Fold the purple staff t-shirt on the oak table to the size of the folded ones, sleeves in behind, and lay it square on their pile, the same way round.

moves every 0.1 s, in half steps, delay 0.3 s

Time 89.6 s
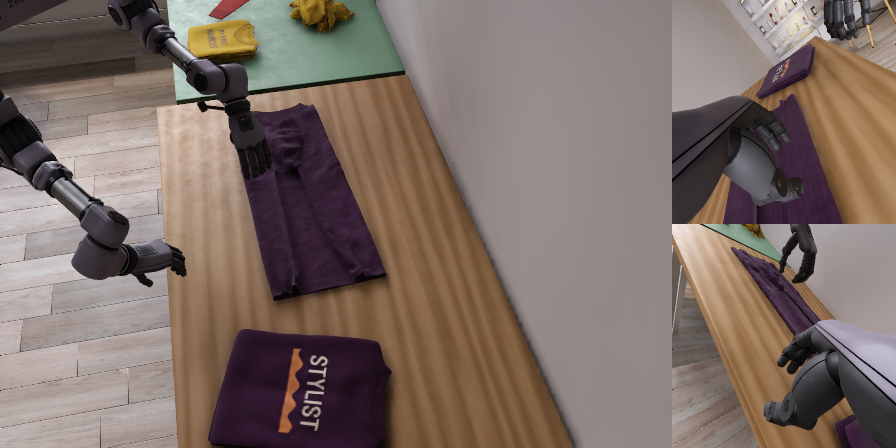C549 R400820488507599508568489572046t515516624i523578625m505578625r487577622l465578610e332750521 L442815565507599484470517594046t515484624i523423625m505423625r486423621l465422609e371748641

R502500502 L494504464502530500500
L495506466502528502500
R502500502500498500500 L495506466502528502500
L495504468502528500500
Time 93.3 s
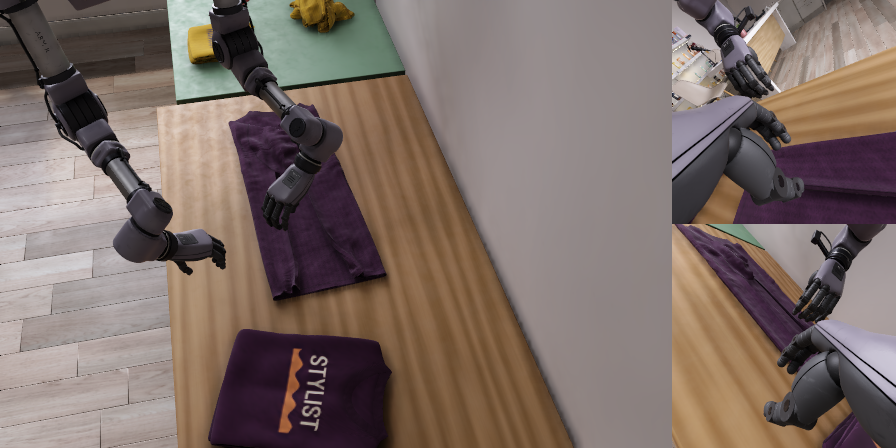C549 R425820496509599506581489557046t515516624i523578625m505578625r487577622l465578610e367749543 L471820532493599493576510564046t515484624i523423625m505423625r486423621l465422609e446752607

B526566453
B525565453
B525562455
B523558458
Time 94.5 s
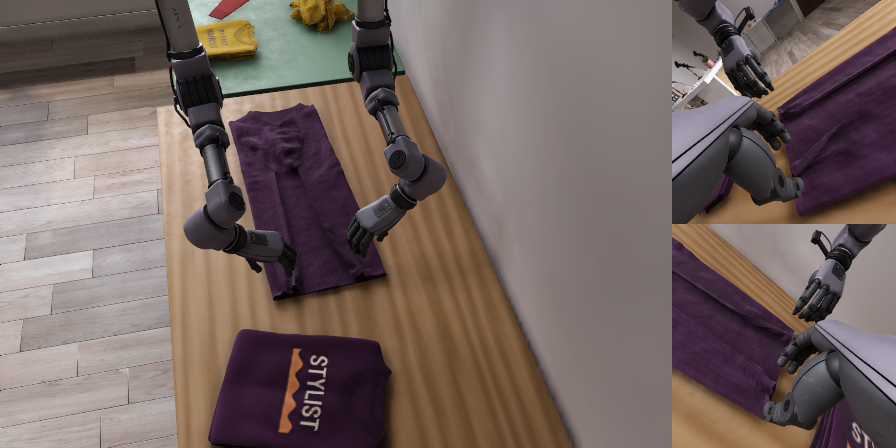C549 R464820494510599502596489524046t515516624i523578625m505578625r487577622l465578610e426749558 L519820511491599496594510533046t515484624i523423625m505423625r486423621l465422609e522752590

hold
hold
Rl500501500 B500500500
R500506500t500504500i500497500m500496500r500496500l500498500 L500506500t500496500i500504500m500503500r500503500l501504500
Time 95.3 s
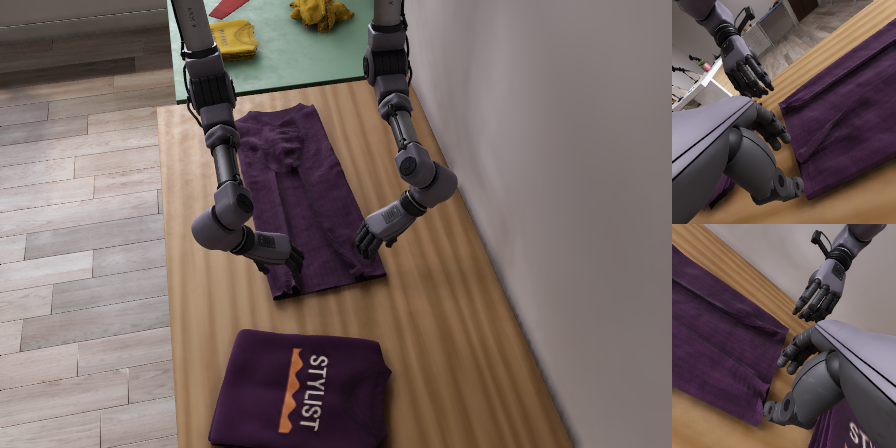C549 R466822493510599502597490522040t515519624i523575625m505574625r487574622l466576610e430749558 L522821509490599496595510531041t515481624i523425625m505424625r487426621l466426609e527752587

R498530500t500502500i500499500m500499500l500499500 L498530500t500490498i500506499m500504499
R498532500t500499500i500499500m500499500 L496534500t500502500i500501500m500501500
R498534500 L496534498500498500500i500499500
R498534500t500499500 L498532498
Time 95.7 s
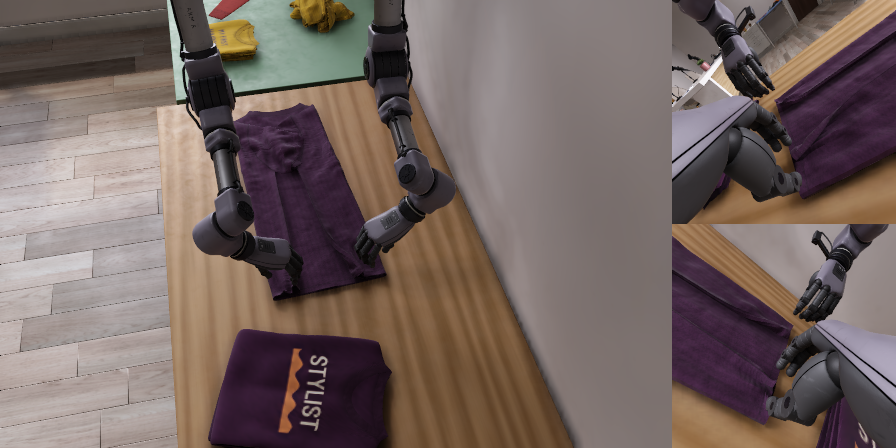C549 R466827493510599502597489522037t515521624i523574626m505573625r487574622l466575610e430748556 L521827509490599496595510531032t515475624i523429625m505426625r487426621l466426609e527752585

R498530500m500501500 L498532500
R498528500 L498528500500500500500i500499500
R500524500 L500524502
R500520500 L500520500
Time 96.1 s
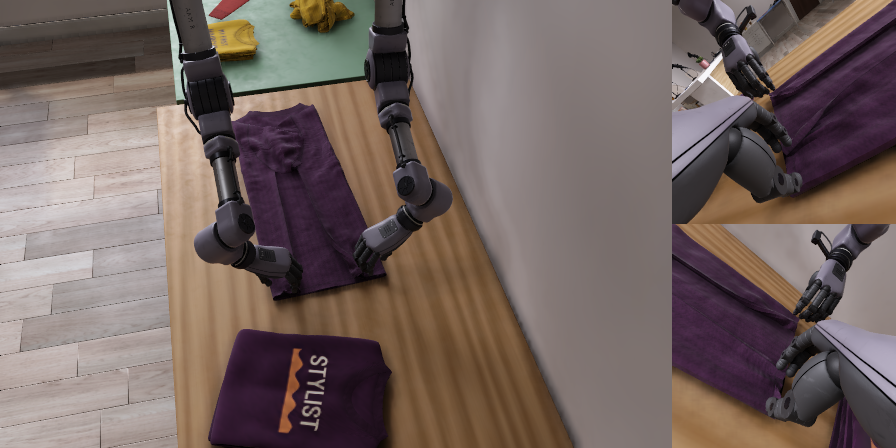C549 R465834493510599502597489522037t515521624i523573625m505572625r487574622l466574610e430747551 L520834508490599496594510532037t515479624i523428625m505427625r487426621l466426609e528751582

R500514500 L500514500
hold
R500502500
L500500500
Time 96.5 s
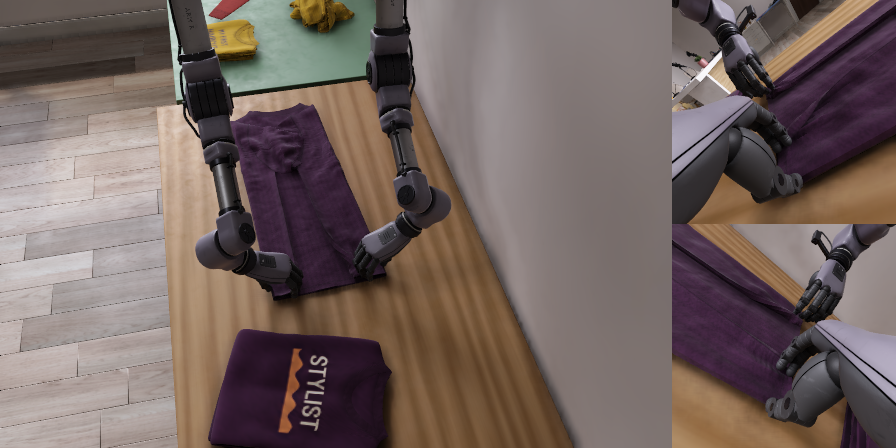C549 R465838493510599502597489522037t515521624i523573625m505573625r487574622l466574610e430745547 L520839509490599496594510532037t515479624i523427625m505427625r487426621l466426609e529750579

hold
hold
hold
R500502500 L500504500
R500504500 L500506500
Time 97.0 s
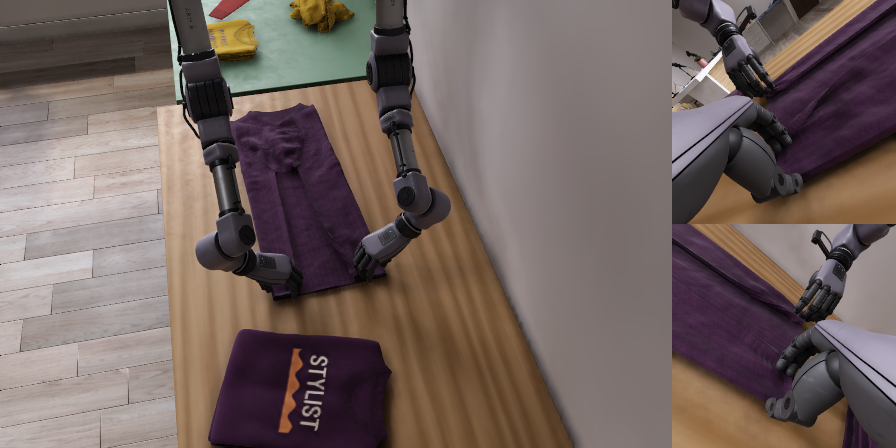C549 R465839493510599502597490522037t515521624i523573625m505573625r487574622l466574610e430745547 L520839509490599496594510532037t515479624i523427625m505427625r487426621l466426609e529750579

R500506500 L500506500
R500506502 L500504500
R500506500 L500504500
R500506500 L500506500
R500504500 L500506500
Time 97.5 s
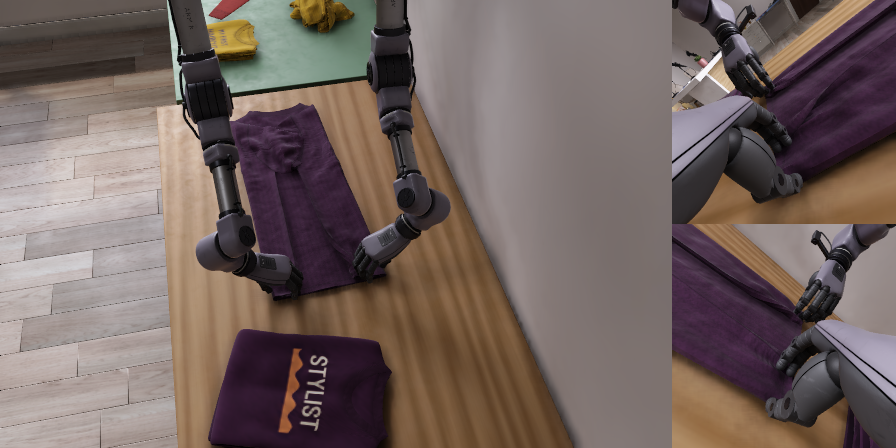C549 R465840493510599502597489522037t515521624i523573625m505573625r487574622l466574610e431744545 L520840509490599496594510532037t515479624i523427625m505427625r487426621l466426609e529750578

R500504502 L498506500
hold
R500504502 Lt499501500
Lt499500500r500501500l500502500
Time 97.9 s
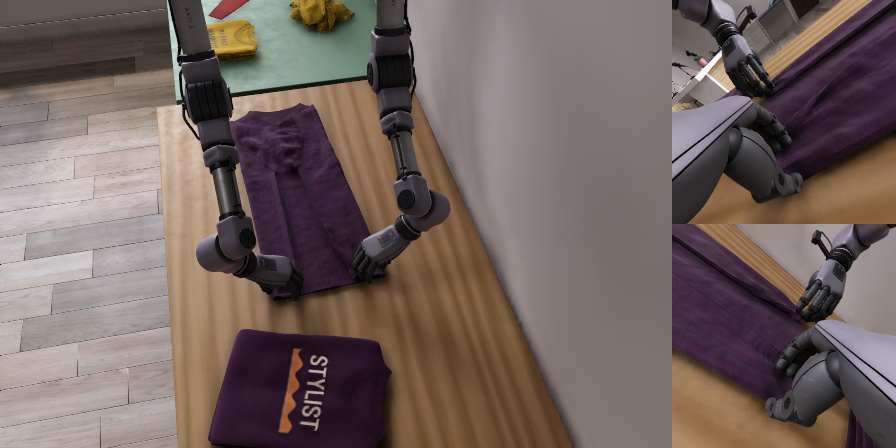C549 R465840493510599502597490522037t515521624i523573625m505573625r487574622l466574610e431743544 L520840508490599497594510532037t516479624i523427625m505427625r487426621l466426609e529749577

Rm500499500 Lt499495500i500503500m500501500r500505500l501505500
Lt499492499i500504499m500502500
Lr500504500
Lm500502500r500503500l501503500
Rt499502500i500498500m500497500r500497500l500499500 Lt501494499i500504500m500503500r500503500
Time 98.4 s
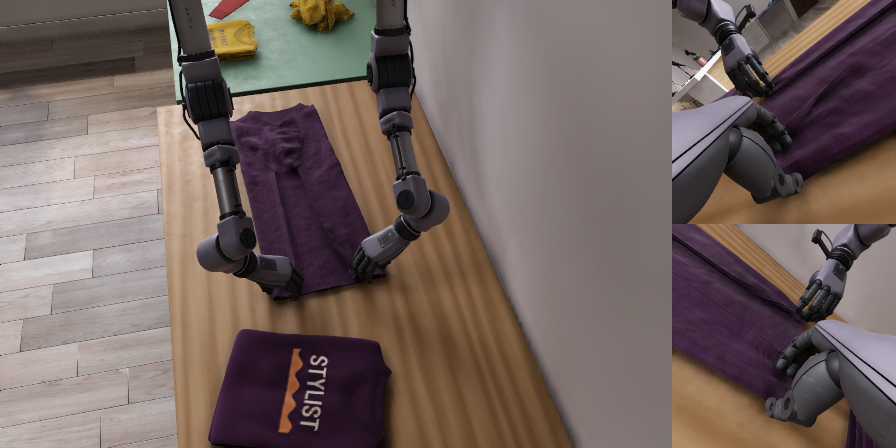C549 R465840493510599502597490522037t516521624i523573625m505573625r487574622l466574610e431744544 L520840508491600497594510532035t516477624i523428625m505427625r487429621l467429609e529749577

R504504504t499504500i500495500m500495500r500495500l501497500 L498504500t501488497i499507499m500504499
R506504503r500495500 L496504500t501485496i499509498m500506499r500502500l500502500
R509502505i500495500m500495500r500495500l501496500 L496502500t501487496i499509498m500506499r500502500l500502500
R507502505t500504500i500495500m500495500r500495500l501496500 L496502500t501491498r500503500l501503500
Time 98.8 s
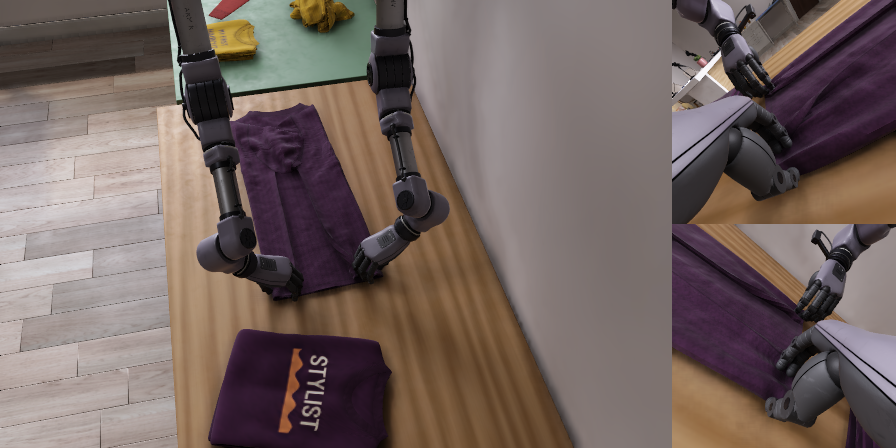C549 R465840493510599502597490522036t516521624i523572625m505572625r487572622l466574610e431744544 L520841508490599496594510532024t516470623i522432624m505430625r487433621l468433609e529749577

R506502503t500504500i500495500m500496500r500495500l501496500 L494504501i500506499m500505499r500504500l501503500
R506504503t500504500i500495500m500496500r500495500l501495500 L494504499t501494498l501503500
R506504503t500504500i500495500m500496500r500495500l501494500 L494504501t501493498i500506499m500505500r500503500l501503500
R507502505t500505500i500495500m500496501r500495500l501494500 L494504501
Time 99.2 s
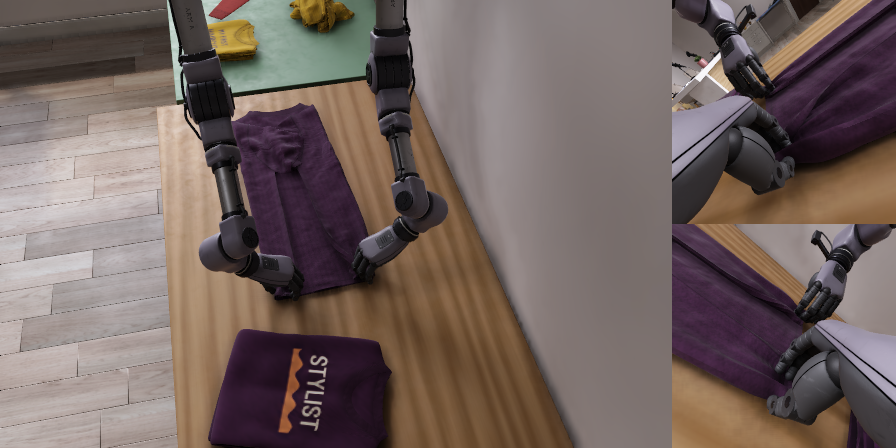C549 R467840494510599502597490522026t515525624i522565625m505566625r488566622l467569610e432744545 L518841508490599496594511531007t516459620i522439623m505435624r488436621l468435609e528749576

R507502505t500505500i499495500m500496501r500495500l501493500 L494504501t501492498i500506499r500502500l500502500
R507504505t500505500i499495500m500496501r500495500l501493499 L492504501t501491497i499507499m500504500r500503500l501502500
R506504503t500505500i499494500m500496500r500495500l501493499 L492504501t501490496i499507498m500504499l501503500
R507504505t500506500i499494500m500496501r500494500l501494500 L490504501t501489496i499508498m500504499r500503500
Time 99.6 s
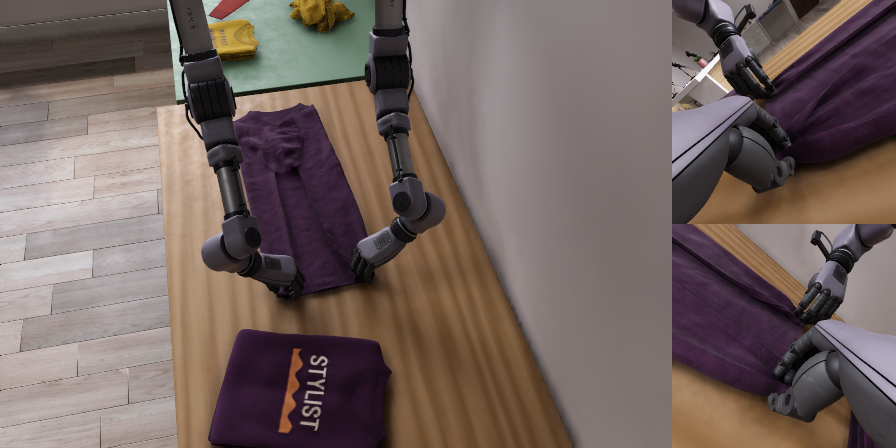C549 R468840494510599502597490522016t515529624i522560625m505560625r488559622l469562610e433743545 L517841507490599496594511531004t516459621i522441624m505438624r488440621l469439609e528749576

R507504505t500507499i499493499m500496500r501494500 L490504501l500502500
Rt500504499i499493498m500496500r501494500l501496500
R502504504i499493498m500495500r500495500l501495500 L496506502t501488495i499508497m500504499r500501500l500502500
Rt500504499 Lr500501500
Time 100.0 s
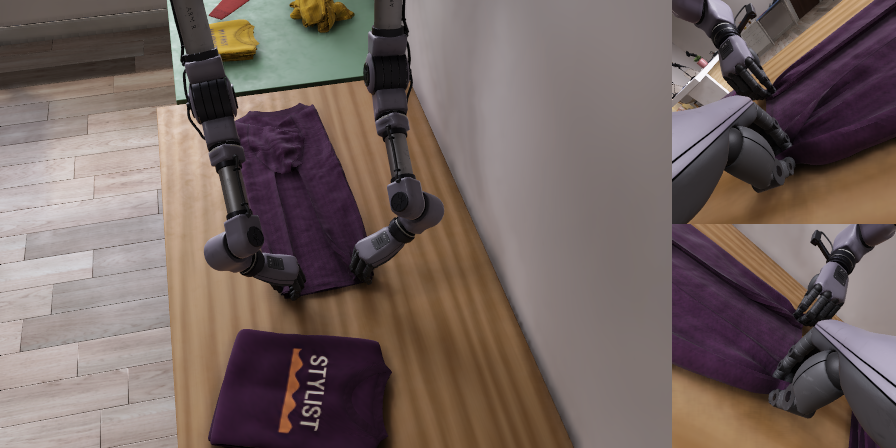C549 R470840494510599502597489522009t515530625i521554626m505555625r489553622l470554609e433743545 L516841507490599496594511532003t516459621i521442624m505441624r488443621l470442609e527749576

Rm500495500 Lt502487495
Rt501512497i500497499m500499499 L498504502r500501500
Rt502521494i499493497m500497498
Rt503528491i499489495m500495497 Li499509497
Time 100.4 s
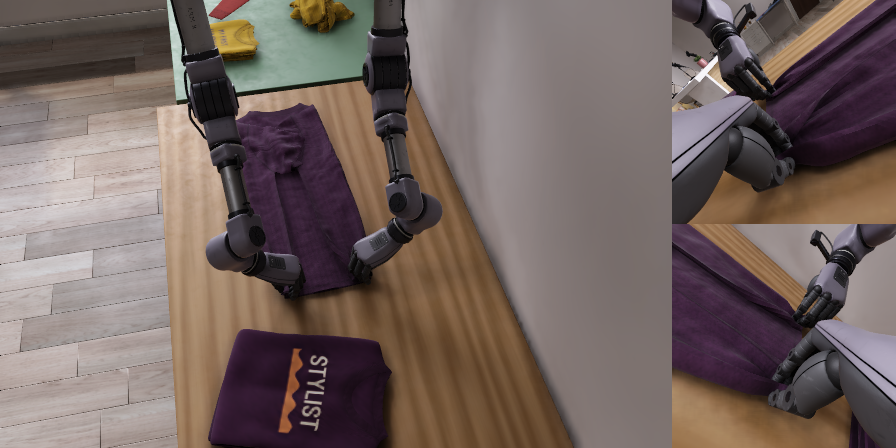C549 R470840494510599502597489522007t515528626i521550625m505551626r489547622l472549610e434743545 L515841507490599496594511532002t515459622i521442624m505441624r488444621l470444609e526749576

Rt503527491i499488495 Lm500504499
hold
hold
R500504504t503526491i499487495 Lr500501500l500501500
R500502504 L498502504
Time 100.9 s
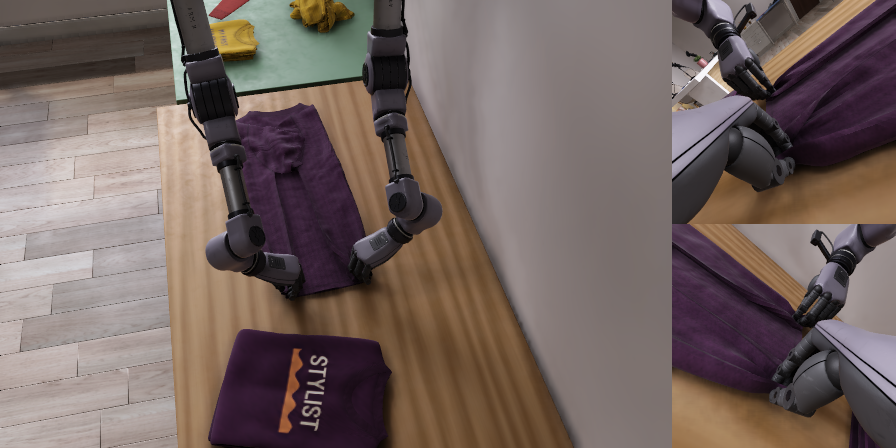C549 R470840494510599502597490522003t515532625i521550626m505551625r489547622l472549610e434743545 L515841506490599496594511532002t516459622i521442624m505442624r489445621l470444609e526749576

R501496506m500494497 L499496506
R499488508500500498500i499487494m500493497 L499488508500502500500
R499478508498500498500 L499478508498502500500
R497470508t503526490 L499470506496500502500t502486495i499510497m500505498
R497466508498500498500i499486494 L497466508496502502500
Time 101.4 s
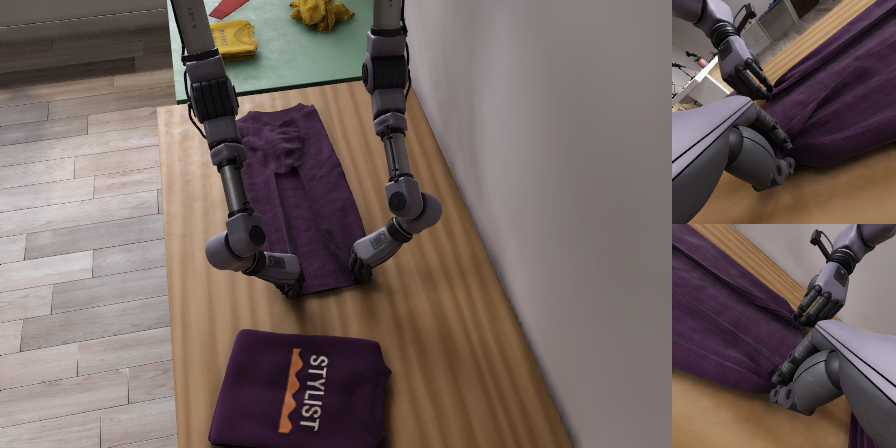C549 R470839495510599502597489522003t514533625i521550625m505551625r489547622l472549610e433745548 L515840507490599496594511531002t516459622i521442625m505441625r489446621l470445609e526750578

R497466508498500496500 L499464508496502500500
R497468506496500496500 L499466506496502500500i499511496m500506498r500501500l500501500
R499472506 L499470508t502486494
R501478506 L499476506498500502500
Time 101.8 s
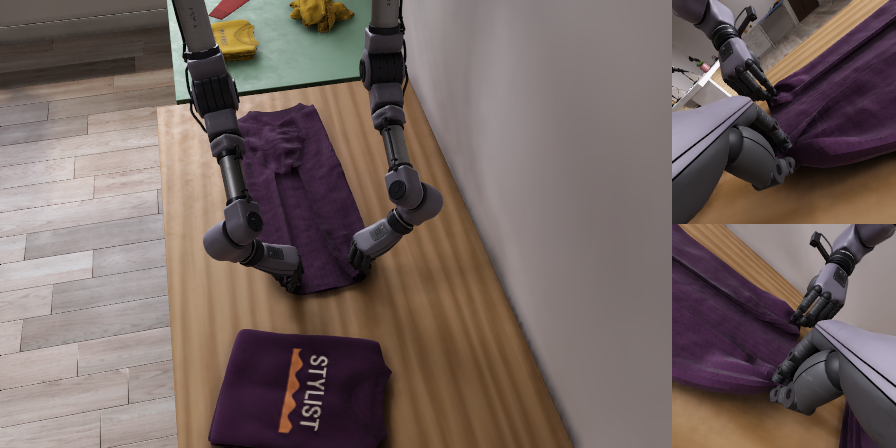C549 R470833496512599500597488522002t515534625i521551626m505551625r489548622l472549610e432749557 L515833509489599494595512530002t516459622i521442625m505441625r489446621l470445609e524751585

R500486502500500498500 L500486502t502485494
R500494500
L500498500
Lr500501500
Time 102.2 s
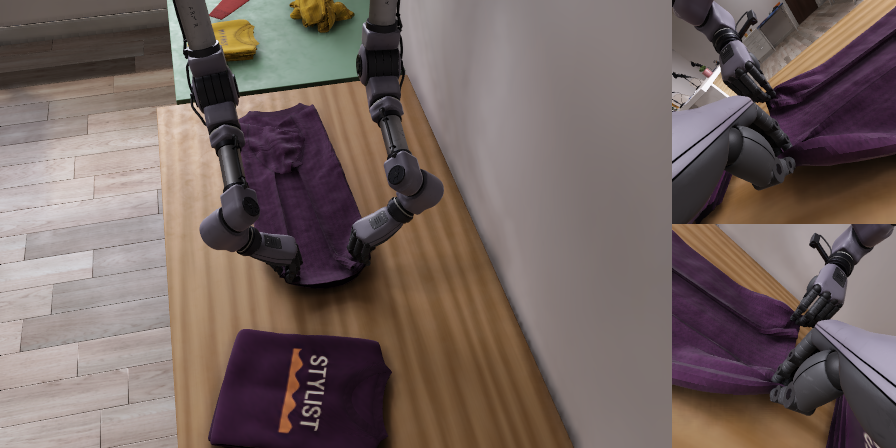C549 R469827498513599498597488522002t515534625i521551626m505551625r489548622l472549610e432750562 L514827510488599492595514529002t516459622i521442625m505442625r489447621l470446609e523752589

Ll500501500
hold
hold
hold
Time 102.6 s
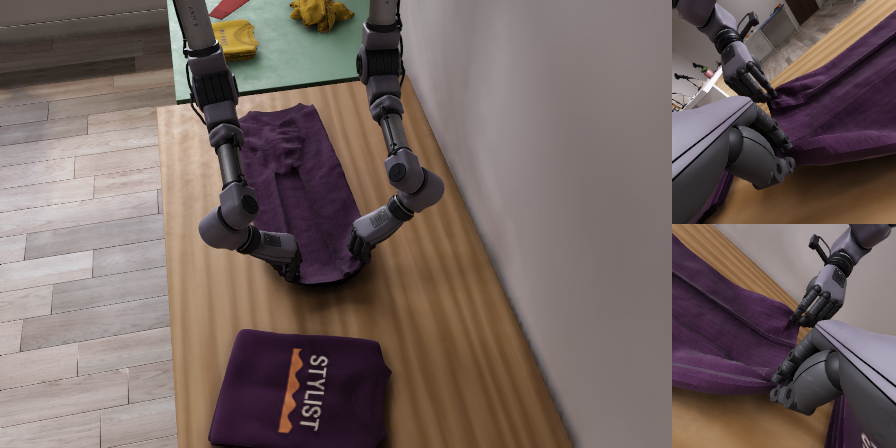C549 R469827498514599498597487522002t515534625i521551626m505551625r489548622l472549610e431750562 L515827510488599492595514529002t516458622i521442625m505442625r489448621l471446609e523752589

hold
R498492504498500500500 L498492504498502500500
R497482508 L499482508496502500500
R495474515496500498500 L497474512496500500500
R495466515496498496500 L495468515496502500500
R494460519495498494500 L494462519494502503500
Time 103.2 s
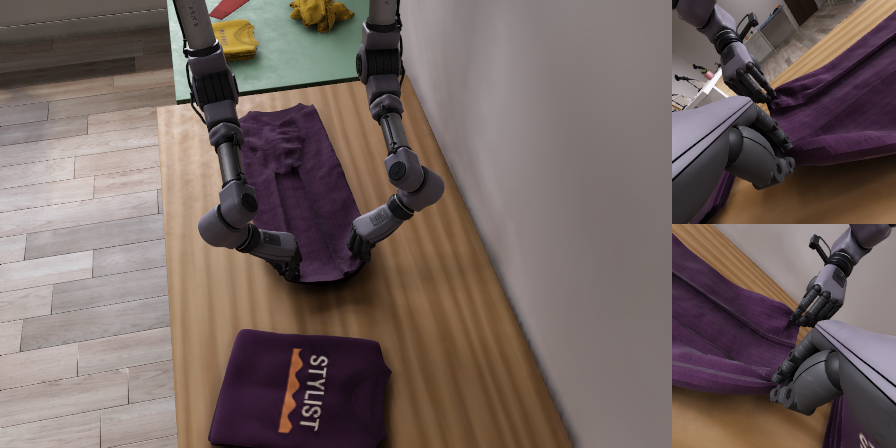C549 R469825498514599497597487522002t515534625i521551626m505551625r489548622l472549610e431750564 L514825511488599490595514528002t516458622i521442625m505442625r489448621l471446609e523752591

R494454521493498495500 L494454523492502503500
R493450527493500495500 L495448527492504503500
R491446529493500495500 L493446529490504503500
R489446531491498495500 L491446531490502505500
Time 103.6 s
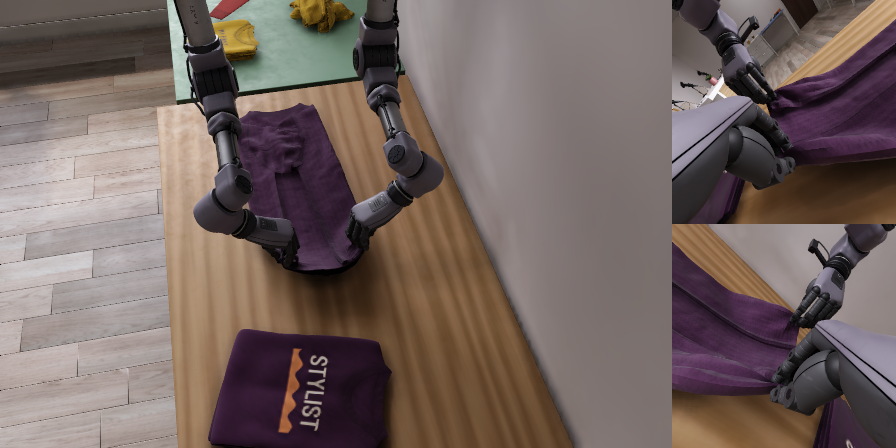C549 R468815503518598492596485524002t515534625i521551626m505551625r489548622l472549610e430752573 L513815515487598485595517526002t516458622i521442625m505442625r489448621l471446609e521753598

R489446535491498495500 L490446537492502505500
R490450537493500493500 L490450537492504503500
R490452537493500493500 L490452537492502503500i499512496
R490458537495498494500 L490458537492502505500
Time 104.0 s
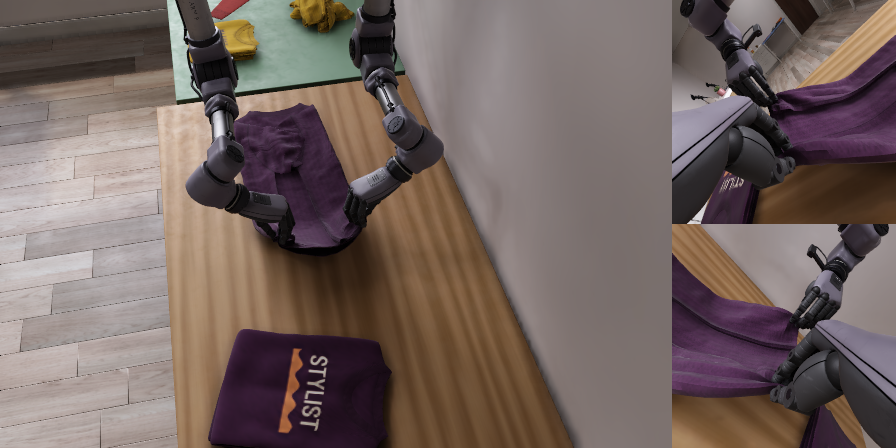C549 R466804509521597487595483525002t515534625i521551626m505551625r489548622l472549610e429753585 L511804522484597480595521523002t516458622i521442625m505442625r489448621l471446609e519753609

R491460535495498494500 L491460535492502505500
R491464531496500496500 L493464531494502503500m500506498
R491472527496500496500 L493472527496502502500
R494478521 L494478521496502502500
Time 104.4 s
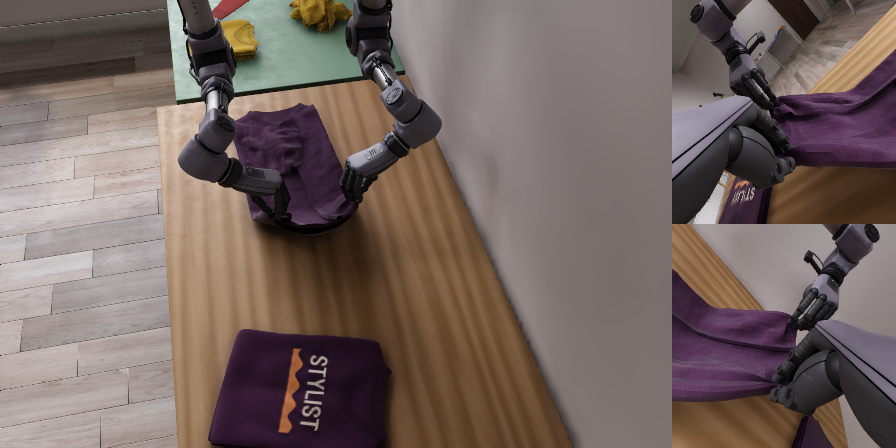C549 R464794517526595482594480527002t515534625i521551626m505551625r489548622l472549610e426752595 L509794529481595474595524520002t516458622i521442625m505442625r489448621l471446609e517751619

R496484517498498498500 L496484517
L499492508
hold
R500500498
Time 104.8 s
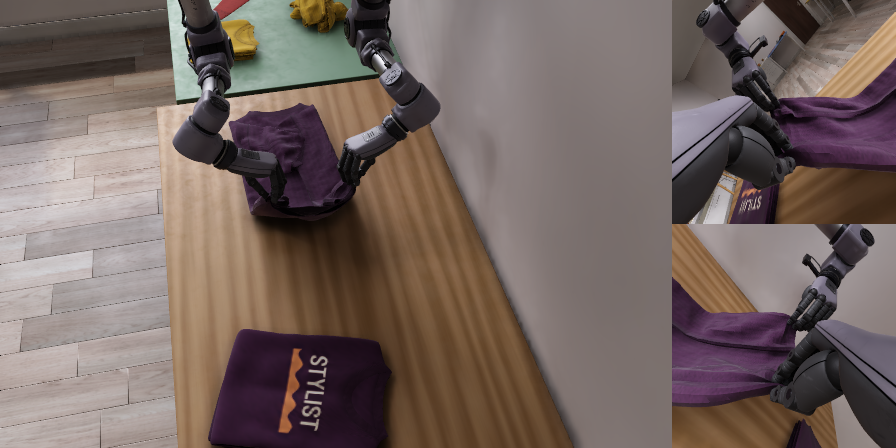C549 R462789522527594480594479528002t515534625i521551626m505551625r489548622l472549610e425751601 L508789534480594472595526518002t516458622i521442625m505442625r489448621l471446609e516750625

hold
hold
L500500500498500500500
R500496500 L500496500t502484494
R500484500e498484502 L500484500e500484500
